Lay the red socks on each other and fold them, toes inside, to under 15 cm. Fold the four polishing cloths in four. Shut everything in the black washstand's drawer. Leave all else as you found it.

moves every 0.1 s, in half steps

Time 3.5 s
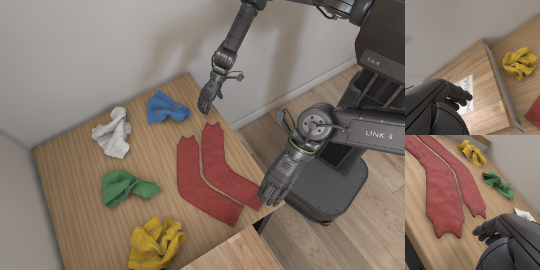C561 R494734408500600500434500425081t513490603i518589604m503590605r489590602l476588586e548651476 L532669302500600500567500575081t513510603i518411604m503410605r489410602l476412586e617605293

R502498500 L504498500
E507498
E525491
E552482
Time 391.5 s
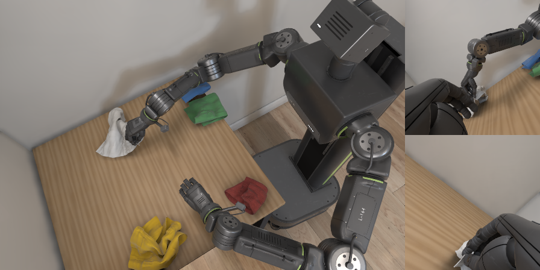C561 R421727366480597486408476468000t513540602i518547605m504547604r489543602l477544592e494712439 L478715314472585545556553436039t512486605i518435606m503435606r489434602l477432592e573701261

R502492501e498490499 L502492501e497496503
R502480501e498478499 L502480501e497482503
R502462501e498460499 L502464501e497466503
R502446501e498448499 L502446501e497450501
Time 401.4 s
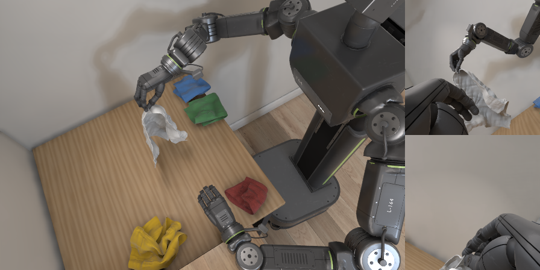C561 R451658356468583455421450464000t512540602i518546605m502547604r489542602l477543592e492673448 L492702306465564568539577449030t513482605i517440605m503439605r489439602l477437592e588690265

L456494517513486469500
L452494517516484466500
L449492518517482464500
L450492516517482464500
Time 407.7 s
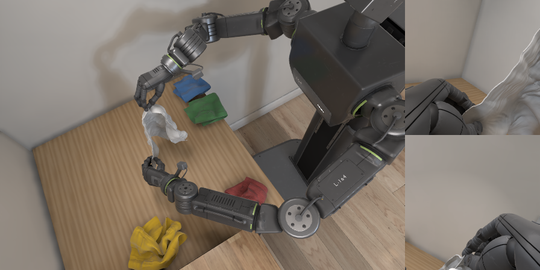C561 R451658356468583455421450464000t512540602i518546605m502547604r489542602l477543592e492673448 L446705337487551585599513508000t513463602i518451605m504453604r489455602l477453592e546676283

Ll500501500
hold
R502498501 Li498510497
R490502502500498500500 L503490493491504505500
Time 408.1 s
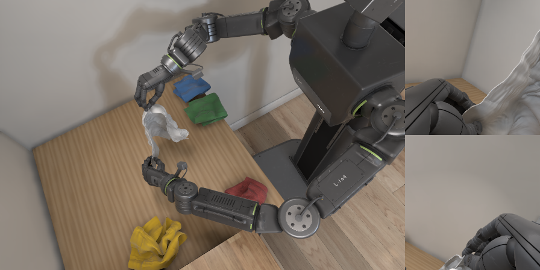C561 R451658356468583455421450464000t512540602i518546605m502547604r489542602l477543592e492673448 L446705337487551585599513508000t513463602i518452605m504453604r489455602l477454592e546676283

R478506506500496500500 L500480485479506509500r500501500
R466510508501494498500 L498472478469510511500t503487494
R461512510501492498500 L497470475464512513500t503486494i500511496m500503499
R459512511501492498500 L498468473463512515500
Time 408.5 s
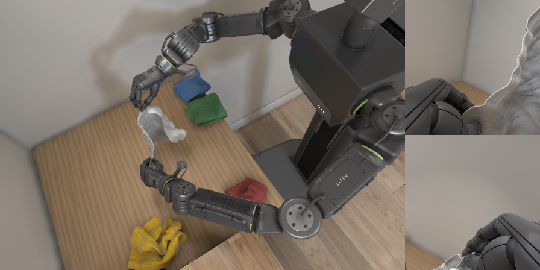C561 R447659357470584454422451462000t512540602i518546605m502547604r489542602l477543592e493673450 L445703334488561578598518501000t512463602i517452605m504453603r489456602l477454592e546672282

R457512510501492498500 L498468473463512515500
R457512510500492500500 L500468474462512514500r500501500l500501500
R457512510500492500500 L501468472462512514500
R459512511500492500500 L499468471462512514500e495458496
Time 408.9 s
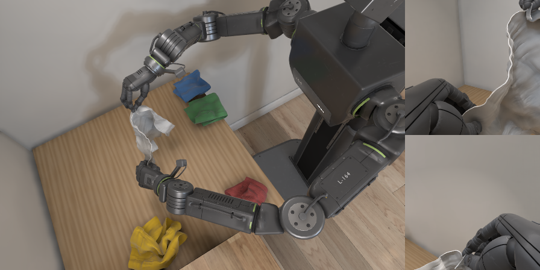C561 R439662358473584453423452458000t512540602i518546605m502547604r489542602l477543592e493673451 L444698329487575565596525490000t512462602i519452605m504453604r489456603l477455592e545665280

R459512511501492498500 L498468473463512515500e493456497
R459512511501492498500 L498468473463512515500
R458512508501492498500 L500468474463512515500
R459518505503492499500 L498468473469498513500
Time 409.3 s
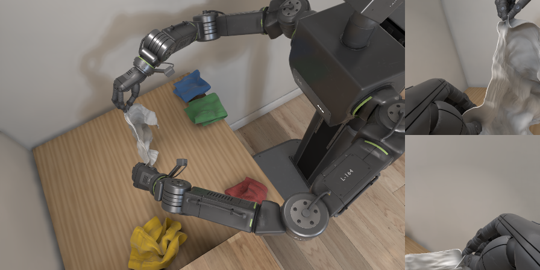C561 R432664360476585452425453454000t512540602i518546605m502547604r489542602l477543592e493672451 L444694324484585550593530479000t512462602i519452605m504453604r489457602l477455592e544658279

R460524497503492499500 L498466473478482511500
R462530493503492499500 L496466472485468511500
R463534489502492501500 L496466472489462511500
R463534489502490501500 L498466473491460511500e503392508
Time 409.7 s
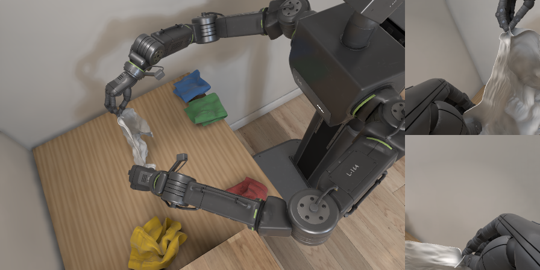C561 R427668359479585452426454450000t512540602i518546605m502547604r489542602l477543592e492673448 L442690320475589539593533485000t512462602i519452605m504453604r489457602l477455592e546647277

R463536489503490499500 L500466474492462510500e505414509
R463534489503490499500 L499464476494462510500e506460500
R463534489503492499500 L497464475494460510500e505500493
R464534487503492499500 L494464474493458512500e504522491
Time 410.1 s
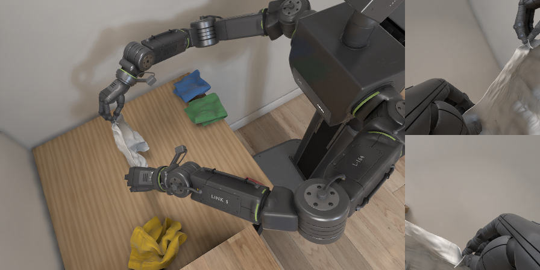C561 R420674357482586452429455445000t512540602i518546605m502547604r489542602l477543592e491673444 L441684315462589526593538505000t512462602i519452605m504453604r489457602l477455592e547638277

R464534487502492501500 L494464474492458514500e500520496
R473526491 L496470479494466510500
R486514497500496500500 L499480487497480507500
R496504500
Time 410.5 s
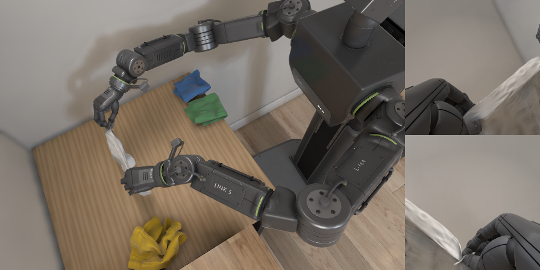C561 R415679356484587452431456442000t512540602i518546605m502547604r489542602l477543592e490673439 L440680311454587515588543521000t512462602i519451606m504453604r489457602l477455592e548640276

Lm500503499
hold
Ri498481490
hold
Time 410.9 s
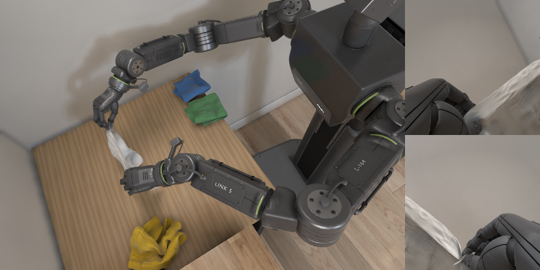C561 R415679356485586452432456442000t512540602i518546605m502547604r489542602l477543592e490673439 L439679311453587515587544522000t512462602i519451606m504453604r489457602l477455592e548640276

hold
hold
hold
hold
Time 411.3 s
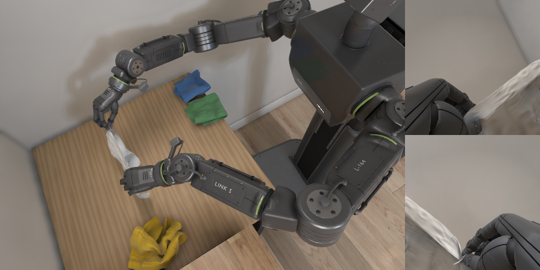C561 R414679356485586452432456442000t512540602i518546605m502547604r489542602l477543592e490673439 L439679311453587515587544522000t512462602i519451606m504453604r489457602l477455592e548640276

Ri498481491
hold
hold
Li498512495
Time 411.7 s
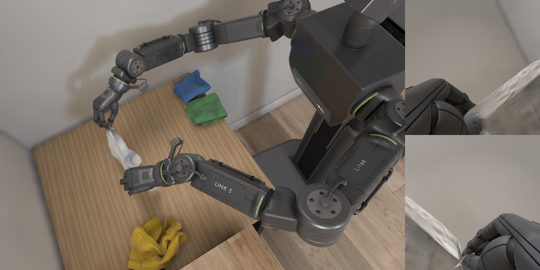C561 R414679356485586452432456442000t512540602i518546605m502547604r489542602l477543592e490673439 L439679311453587515587544522000t512462602i519451606m504453604r489457602l477455592e548640276

hold
hold
hold
Lt503487494
